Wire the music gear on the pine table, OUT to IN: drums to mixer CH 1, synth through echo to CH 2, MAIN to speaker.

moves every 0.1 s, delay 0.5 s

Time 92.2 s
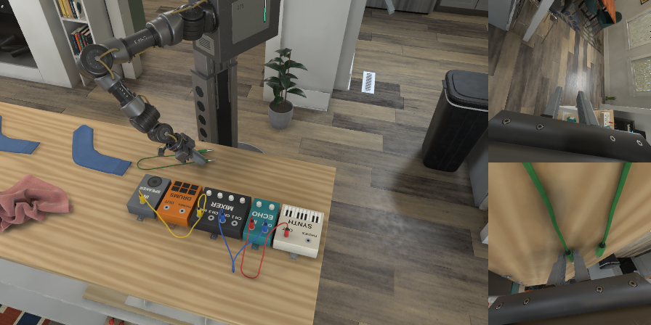C545 R456761512564576511483500598013e375659523 L649668639539564434467442425029e595613741

R488481496499500500500e486490515
R484473491497499501500e483486521
R482466481492497503500
R484462470487494504500
R488460458481490507500
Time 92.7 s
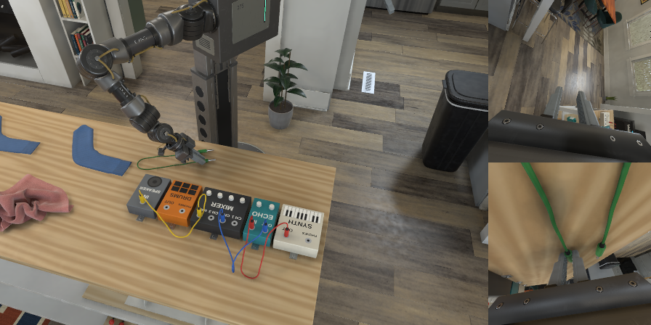C545 R456761513564576511483500598012e375659523 L649668639539564434468442425029e595613741

R491458449476487509500
R492456445473486512500
R492455447472485513500
R491455450472484515500
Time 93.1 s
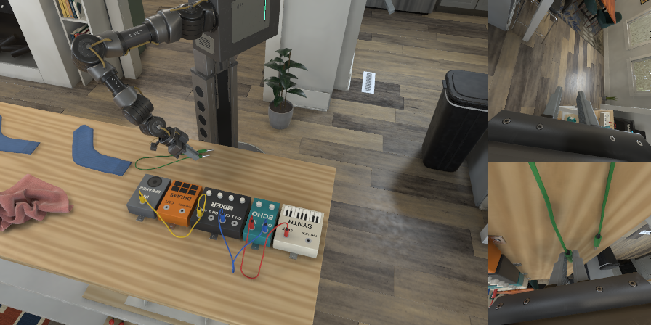C545 R450751509562578508481505598012e369654531 L649668639539564434467442425029e596613741

R490457452472483517500
R489463454471482520500e508503488
R489471456471481522500
R488480459471481524500
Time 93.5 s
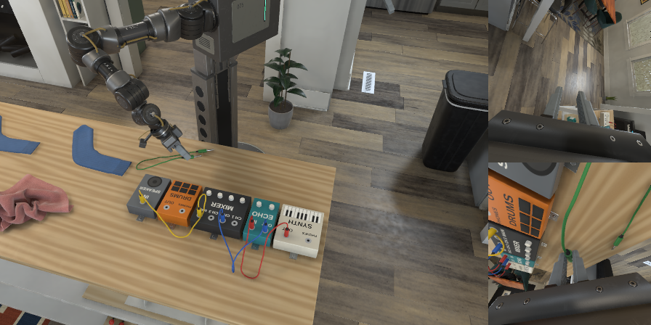C545 R446734490553585492464530588012e366651534 L649668639539564434467442425029e596613741

R487486462472481526500
R486494467473481529500
R486501472475483529500
R488515478478486527500
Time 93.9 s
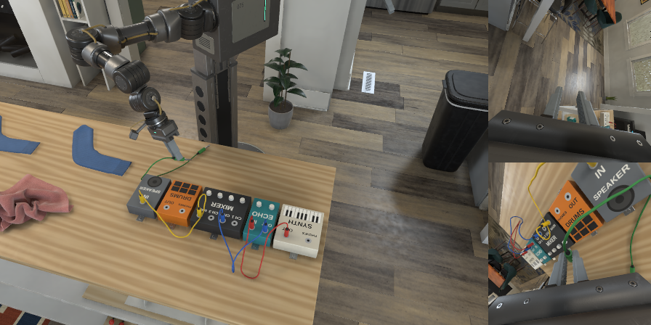C545 R441717471537588469437548560012e369650531 L649668639539564434467442425029e596613741

R491528483482488524500
R495540490487491518500
R497547495491494513500
R498544499495497507500
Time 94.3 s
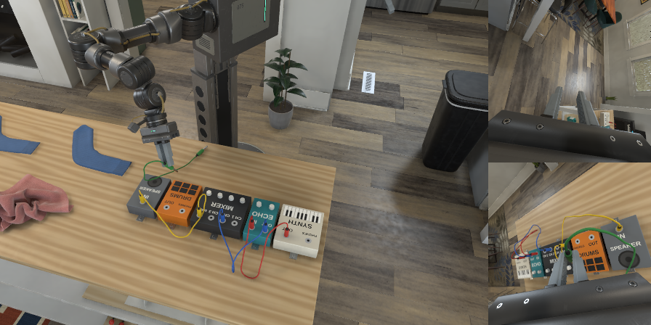C545 R436710456519581444410537522012e372650527 L649668639539564434467442425029e595613741

R499536500497499504500
R499524501
R500514501
R500506501
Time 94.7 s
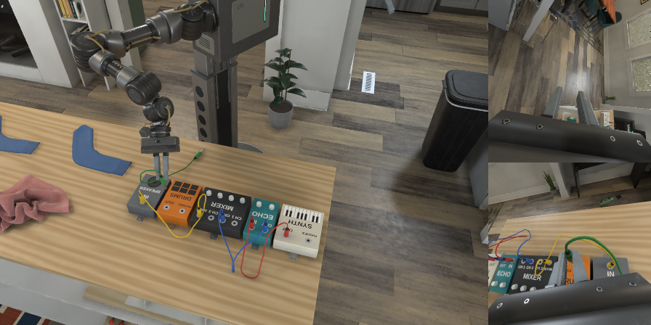C545 R432720449505568427400507500012e374651525 L649668639539564434467442425029e595613741

hold
hold
R500500500
hold
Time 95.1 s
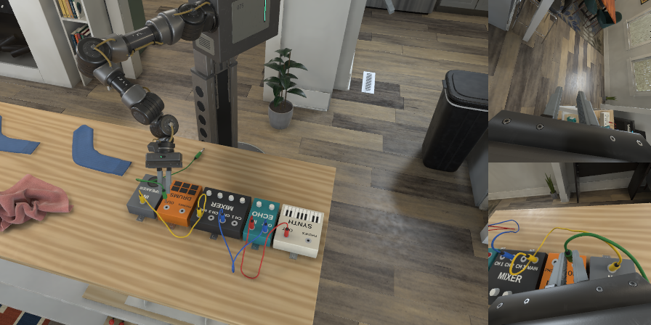C545 R432734448502565424400500497012e377654521 L649668639539564434467442425029e595613741

hold
hold
hold
R500503500
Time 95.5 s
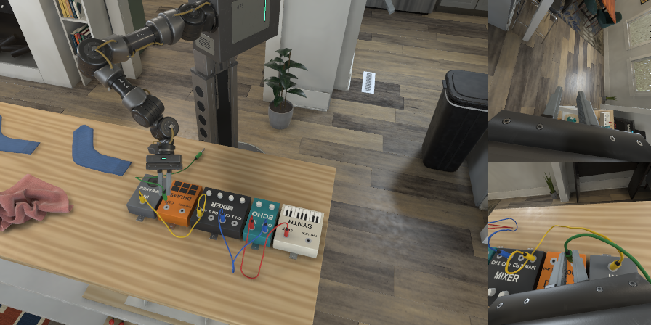C545 R432736448502565424400500497012e377654521 L649668639539564434467442425029e595613741

R499506500
R499511500501500500500
R499513499
R499512499
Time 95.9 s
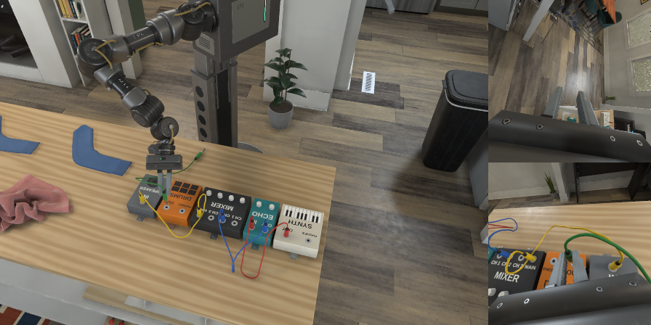C545 R432736448502565424400500497012e377654521 L649668639539564434467442425029e595613741

R500510501
R500506501
hold
hold
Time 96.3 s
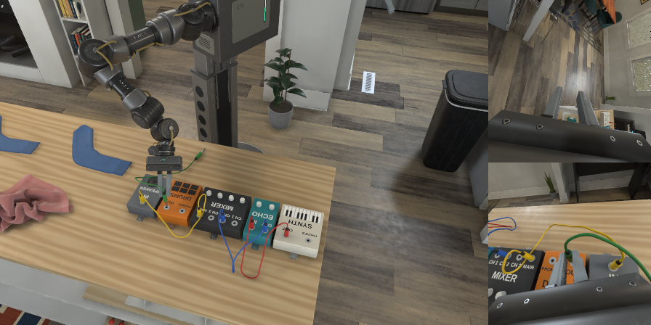C545 R431738448502565424400500497012e378655520 L649668639539564434467442425029e595613741

hold
hold
hold
R500505501
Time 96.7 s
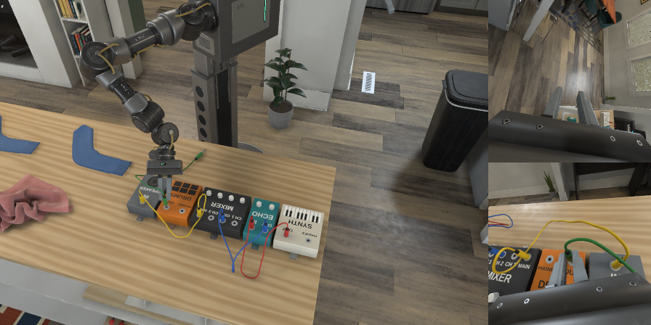C545 R431741448502565424400500498012e379656519 L649668639539564434467442425029e595613741

R500510501
R500516501
R501519501
R500519501
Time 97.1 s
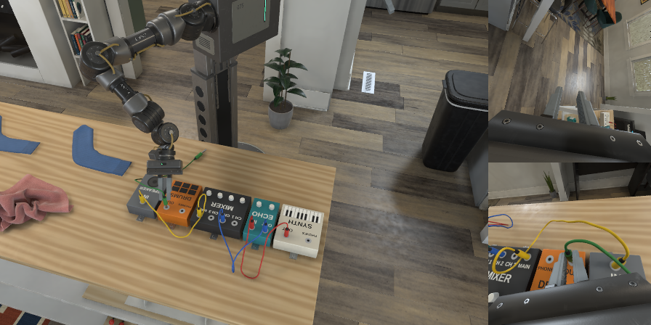C545 R431741448502565424400500498012e379656519 L649668639539564434467442425029e595613741

R500521501
R500519501
R500514501
R500506501
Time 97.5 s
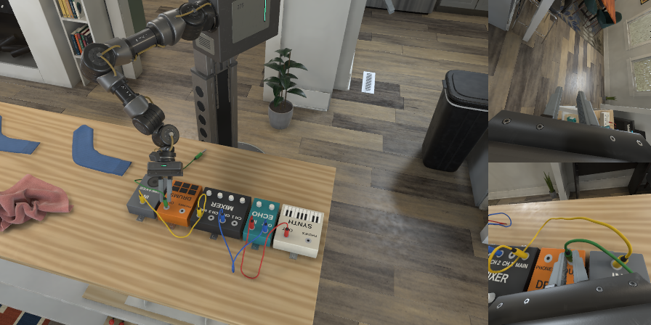C545 R431744448502564423400500498012e380657518 L649668639539564434467442425029e595613741

R500501501
R501500501
R501500501502499499500
hold
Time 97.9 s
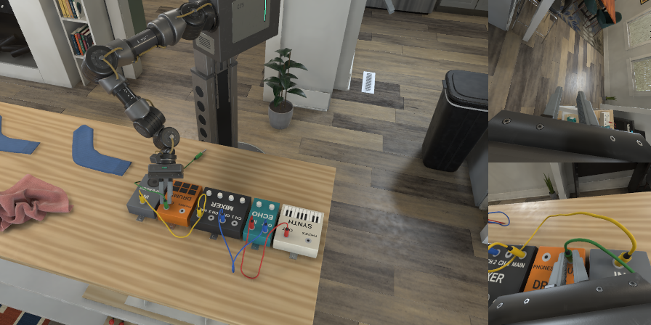C545 R431746448501563422400500498012e381658517 L649668640539564434467442425029e596613741

hold
R501500501501500500500
hold
hold
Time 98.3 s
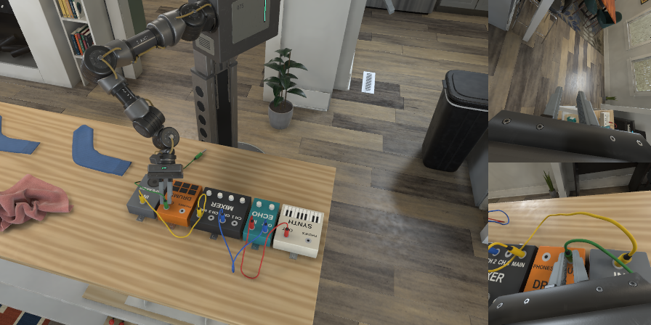C545 R431746448502565424400500498012e380658518 L649668639539564434467442425029e595613741

R501500501501500500516
hold
hold
hold
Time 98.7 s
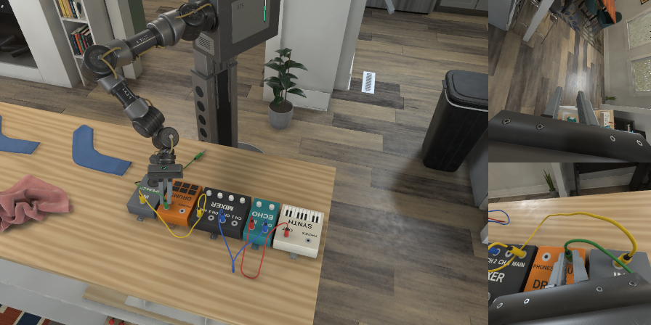C545 R431746448502565424400500497012e380658518 L649668639539564434467442425029e595613741

hold
hold
R499498502
R499494505
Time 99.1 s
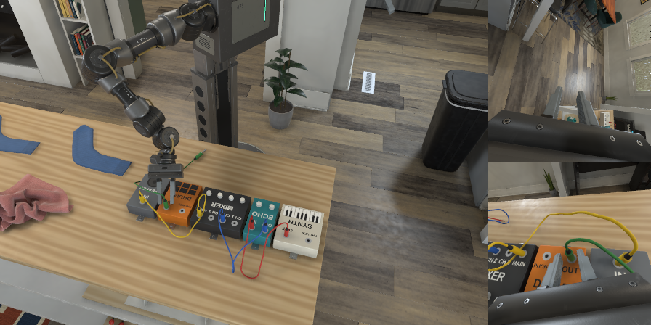C545 R431746448502565424400500497028e380658518 L649668639539564434467442425029e595613741

R500488511
R500480518
R501474522502500498500e485488516
R502470524505501497500e485490518
R504471522510501494500e487491514
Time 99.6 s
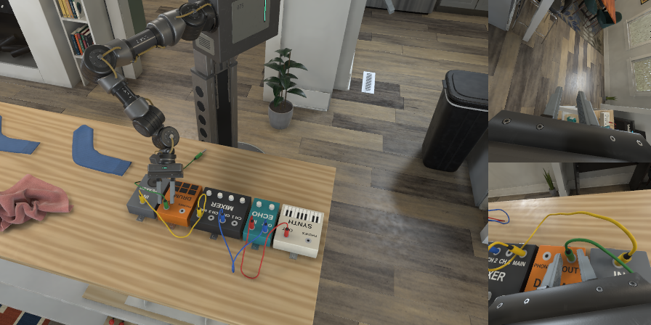C545 R431746448502565424400500497028e380658518 L649668639539564434467442425029e595613741

R506473517515503492500
R507478513521505490500
R509480511524506489500
R509486516525506489500
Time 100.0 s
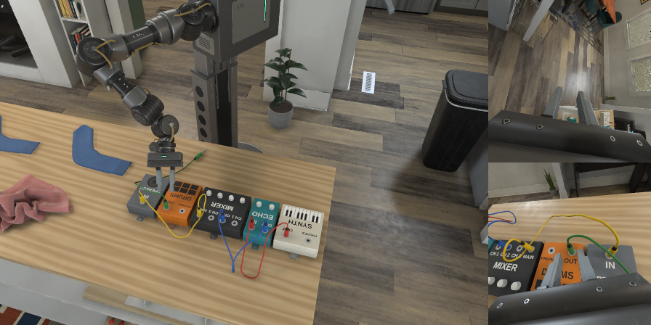C545 R431737455503567425400502497028e376654522 L649668639539564434467442425029e595613741

R508493523525507489500
R508503531526508490500
R508513538526507490500
R507519544526507491500
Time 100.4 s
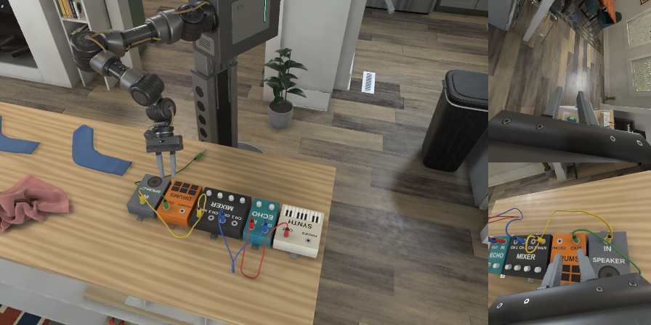C545 R434727462509581441401514504028e373651526 L649668639539564434467442425029e595613741

R506522547526507492500
R506521547526508493500
R506521545526507494500
R507520541527507494500
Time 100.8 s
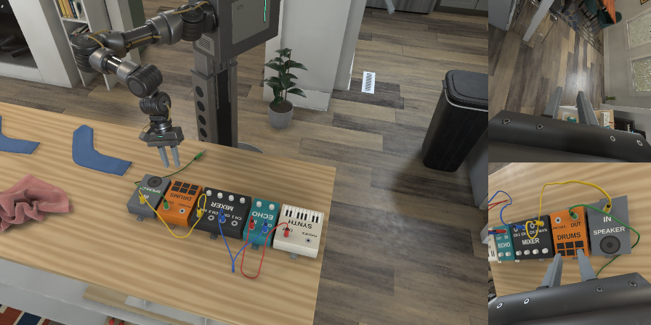C545 R437725472518594471405524520028e374651524 L649668639539564434467442425029e595613741

R508520537527507495500
R509520533526507496500
R509522530524506497500
R509524526521505497500
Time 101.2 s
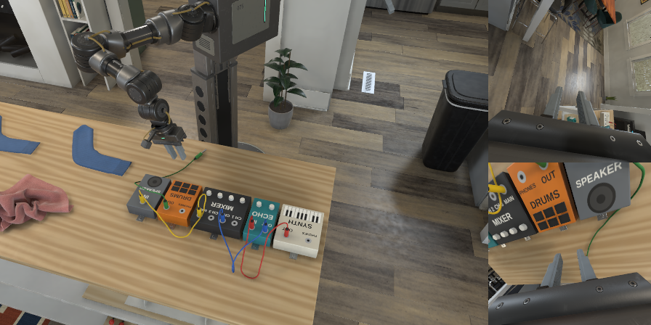C545 R439734491527596502411524538028e374651525 L649668639539564434467442425029e595613741

R508524520517504498500
R507521515513502499500
R505515509508501500500
R503508504504501500500
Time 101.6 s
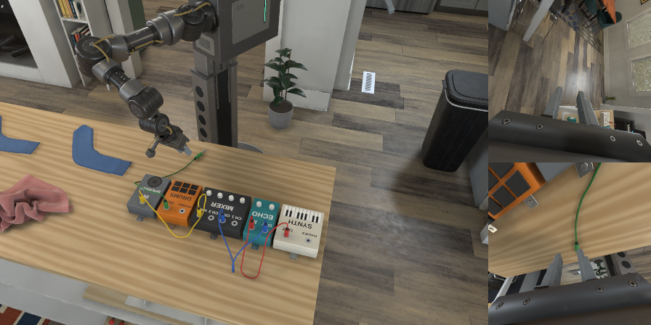C545 R443742505534588533416512553028e377653521 L649668639539564434467442425029e595613741

R501503502
hold
hold
hold
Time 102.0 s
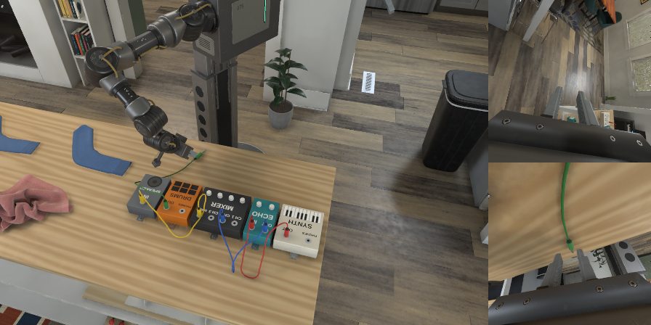C545 R446751513538577550419502559028e383659516 L649668639539564434467442425029e595613741

R503506504
R506512508
R509518513
R510519514
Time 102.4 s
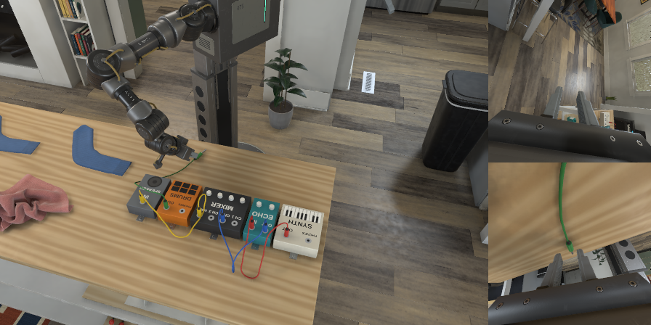C545 R446752514539576552420500560028e384660514 L649668639539564434467442425029e595613741

R508516511
R504510506
R501504502499500500500
hold
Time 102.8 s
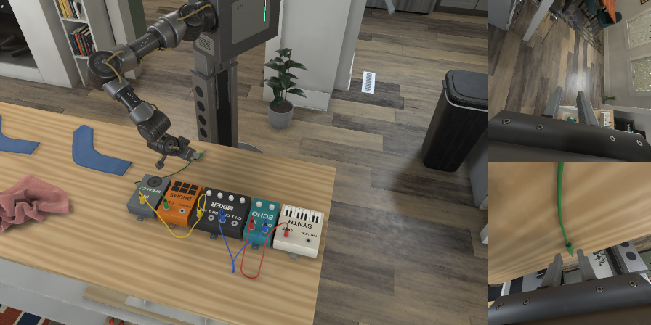C545 R448755516539576552420500559028e385661514 L649668639539564434467442425029e595613741

hold
hold
R500500500500500500472
hold
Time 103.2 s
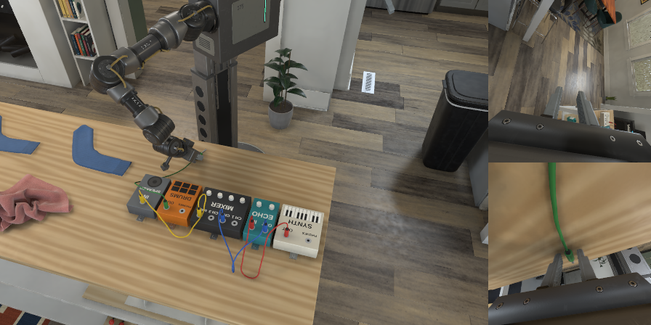C545 R451761520538576552420500559028e387664513 L649668639539564434467442425029e595613741

hold
hold
hold
hold
hold
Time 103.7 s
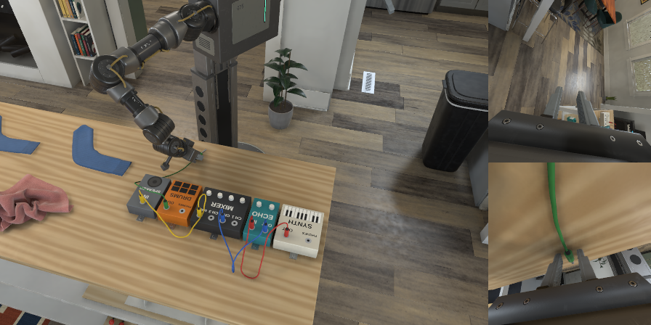C545 R451761520538577551420501559027e387664513 L649668639539564434467442425029e595613741

hold
R499496498
R497491495
R494482490
R492475485498500501500
R495467478494499502500
R500463474490498504500
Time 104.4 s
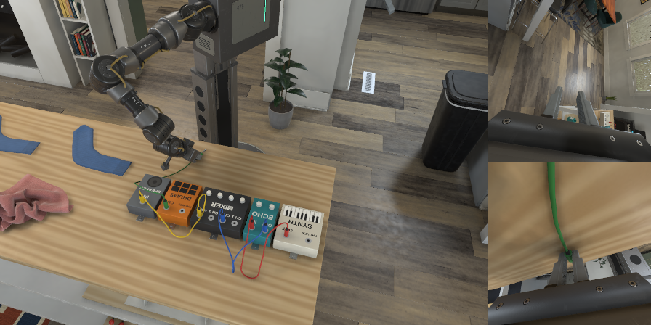C545 R451761520538577551420501559012e387664513 L649668639539564434467442425029e595613741

R507461470485498505500
R513461467481497507500
R517461464479497508500
R518463464479496508500
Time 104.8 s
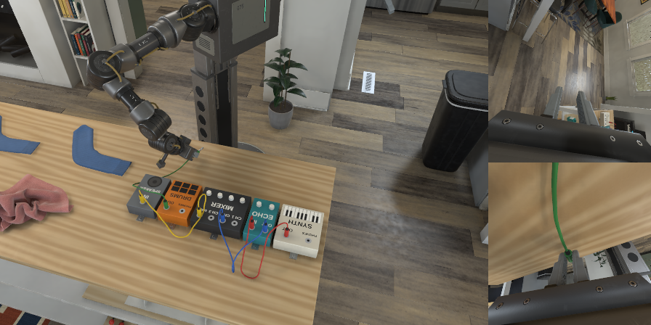C545 R448753515538578550420501560012e384661514 L649668639539564434467442425029e595613741

R515472470483497507500e515499487
R511482477487498505500e514498488
R509489482491499504500e513497490
R509491484492498503500e513496490 Le500499500
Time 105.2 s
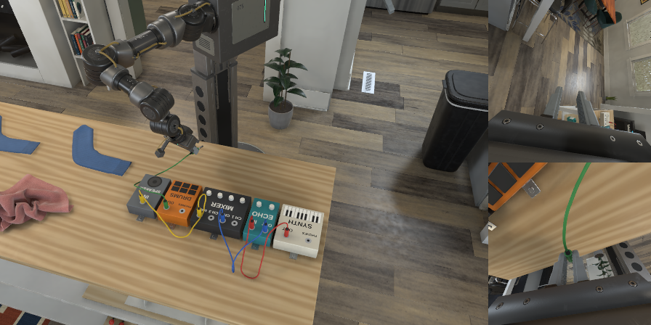C545 R451737503530590532417508556012e383657516 L649668639539564434467442425029e595613741

R510490483491498504500e514490490 Le499500500
R515487474487498506500e522484487
R520483464482497508500e531475483
R524480456479496510500e539472480
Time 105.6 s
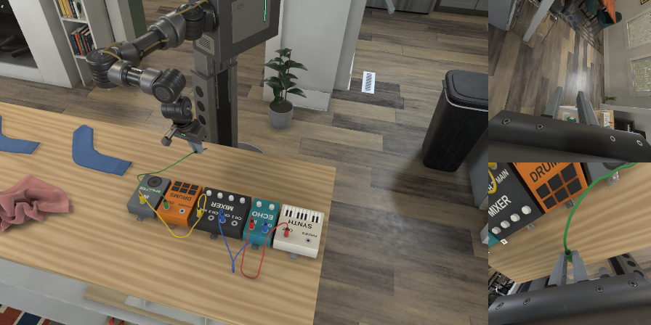C545 R457727491521597512415512551012e388656511 L649668639539564434468442425029e595613741

R525480453478497510500e542471482
R526482452479497511500e548470483
R526484451479496511500e551465487
R527486449478496512500e555468489
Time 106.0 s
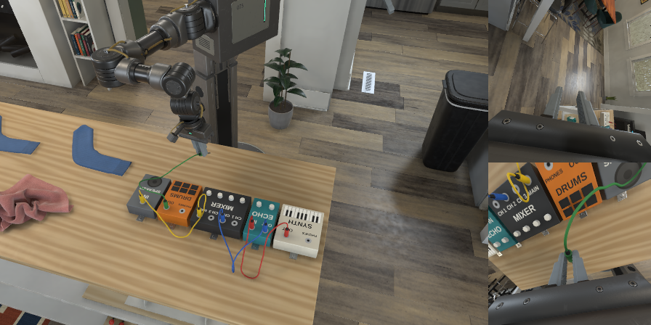C545 R462723482515599498412514546012e395653506 L649668639539564434467442425029e595613741

R527490450478497512500e555479491
R528496451479497512500e557494491
R527502452480497512500e556503493
R522514460482497511500e548514494
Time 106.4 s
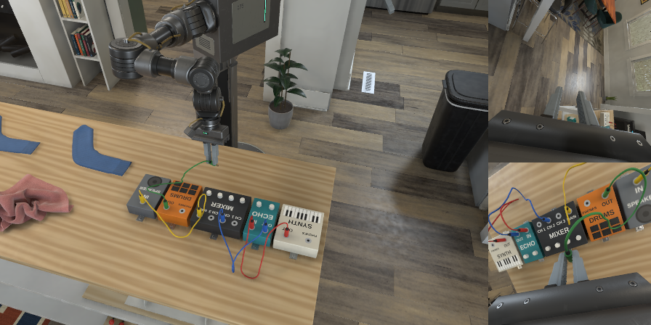C545 R472715464501595470408513538012e411641499 L649668639539564434467442425029e595613741

R517525470484497509500e542524494
R510538482488498507500e532531495
R504545492491499505500e526531497
R501545498495499503500e516533497
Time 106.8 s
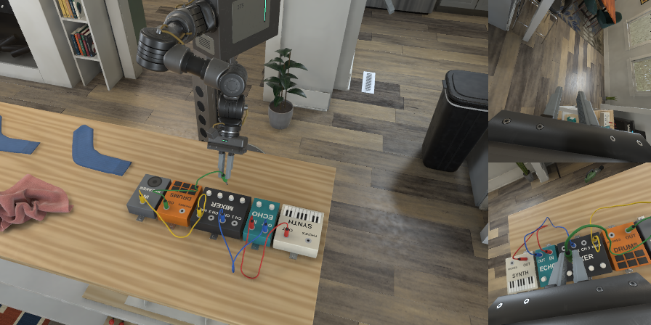C545 R482712444488582444405507531012e434632495 L649668639539564434468442425029e595613741

R500537501e506530497
R500524501499500500500e501523498
R499515501500500500500
R499507501
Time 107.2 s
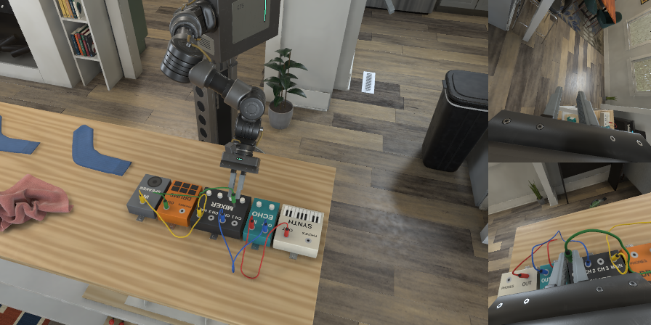C545 R488722432480567428404501527012e451639493 L649668639539564434468442425029e595613741

hold
hold
hold
R501502500
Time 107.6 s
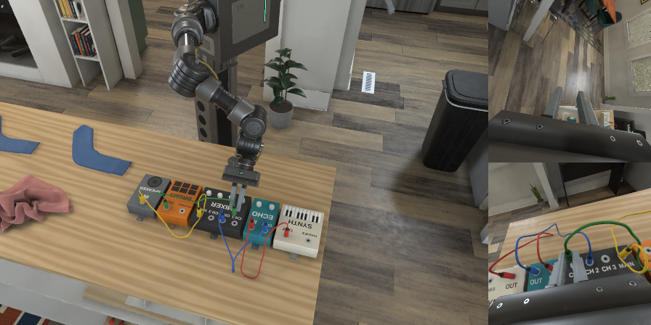C545 R488735432479564426404500527012e456651492 L649668639539564434467442425029e595613741

R501506499e499508500
R501511500499500500500e498515499
R500515500
R500517500
R500517500
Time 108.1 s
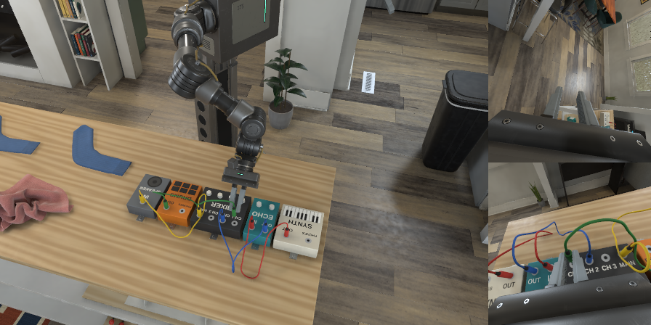C545 R488736432480564426404500526012e455652492 L649668639539564434467442425029e595613741

R500517501
R500519501
R500519501
R500521501
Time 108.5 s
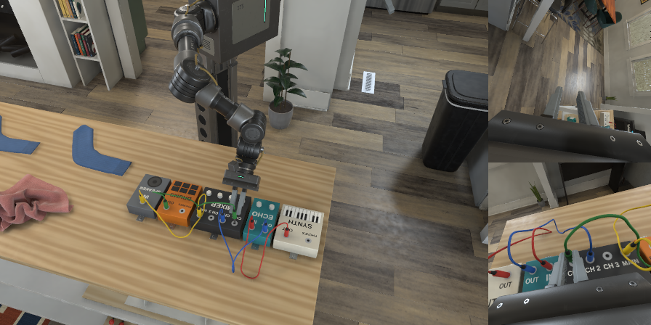C545 R488739432479563425404500527012e455656492 L649668639539564434467442425029e595613741

hold
hold
R500506501
R500501501
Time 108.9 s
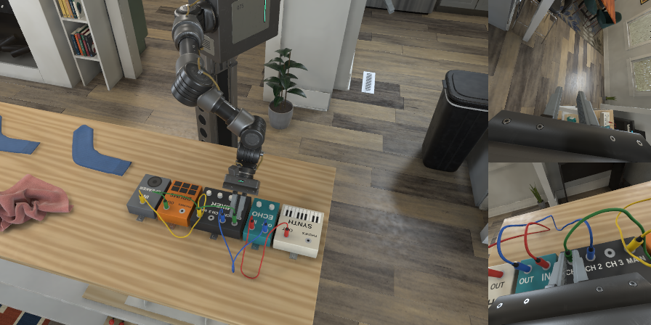C545 R488744432479562424404500527012e457660492 L649668640539564434467442425029e595613741

R500499501
hold
hold
hold
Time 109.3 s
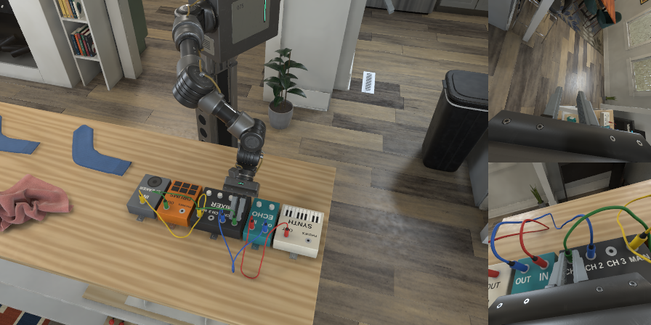C545 R488746432479561424404501527012e458662493 L649668639539564434467442425029e595613741

hold
R501499501501500499516
hold
hold
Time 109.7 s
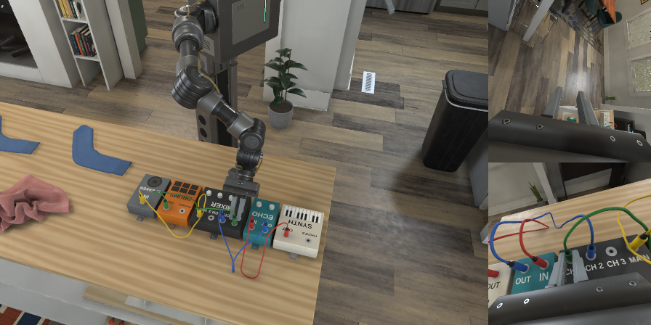C545 R488746432479563425404500527012e457661492 L649668639539564434467442425029e595613741

R501499501501500500500
hold
hold
R499500500
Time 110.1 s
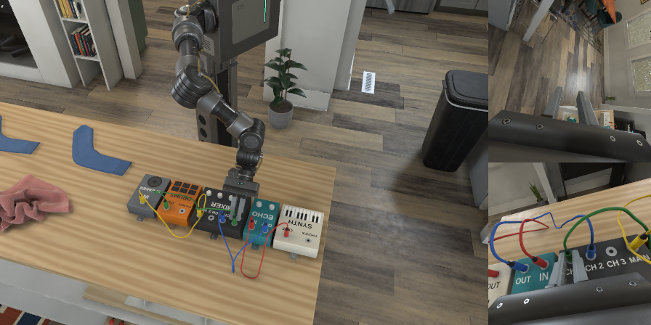C545 R488746432480563425404501527012e456661492 L649668639539564434467442425029e595613741

hold
R500498502
R501495505
R503488511
R505480517
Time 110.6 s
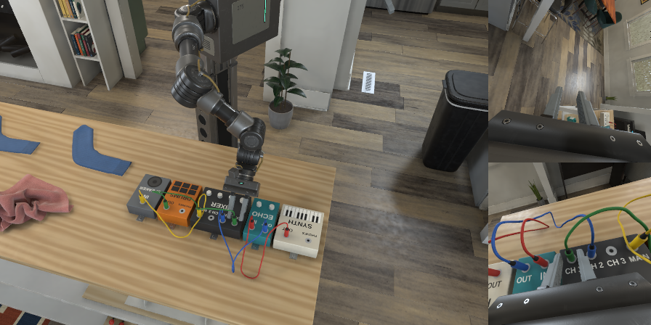C545 R489746432480564426404500527028e456661492 L649668639539564434468442425029e595613741

R506471522502498502500
R507464525506495504500e500470500
R507458524512491507500e497459501
R506455521518485511500e491448504
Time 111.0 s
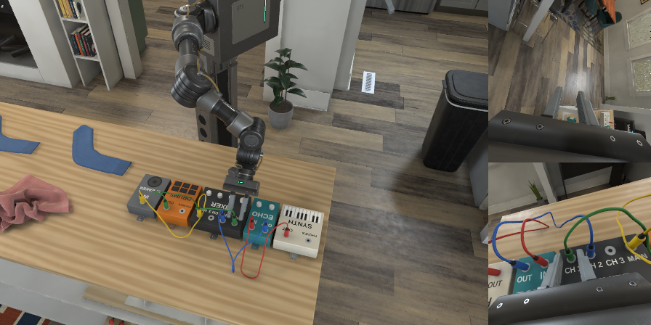C545 R489745433480564426404500527028e456660492 L649668639539564434467442425029e595613741

R503456517522482512500e485449506
R503459514522480511500e484457507
R502467511518483508500
R502477507513488505500
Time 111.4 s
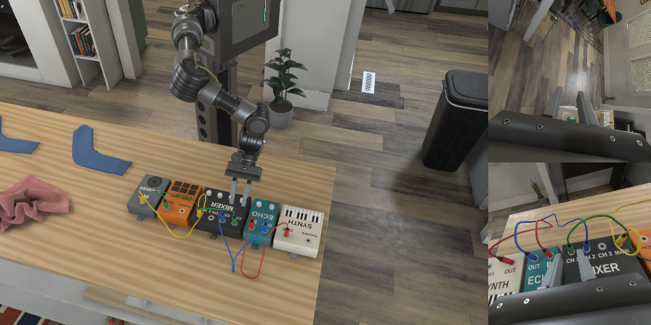C545 R491735441481566427403498523028e455653492 L649668639539564434468442425029e595613741

R501487504507493503500e498488503
R501495501503497502500
hold
hold
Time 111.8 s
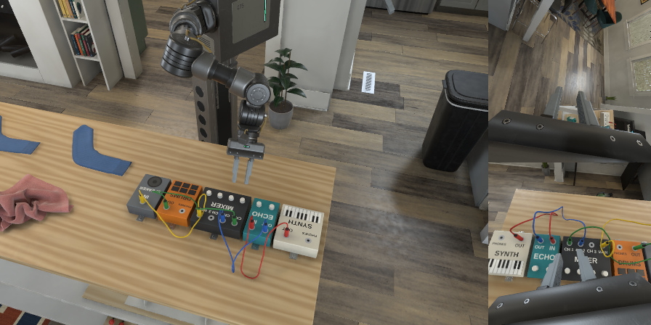C545 R493717448485581443402480498028e451634494 L649668639539564434468442425029e595613741

hold
hold
hold
hold
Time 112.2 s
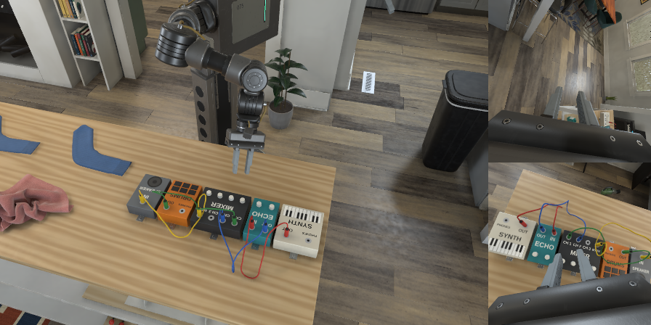C545 R493711450487586451404476483028e448628495 L649668639539564434467442425029e595613741

hold
hold
hold
hold
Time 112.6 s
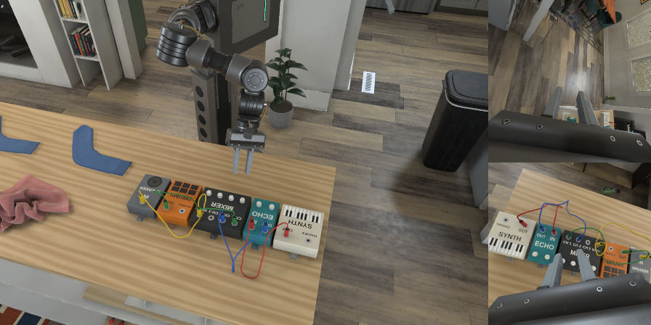C545 R493711450487586451404476483028e449628495 L649668639539564434467442425029e595613741

hold
hold
hold
hold
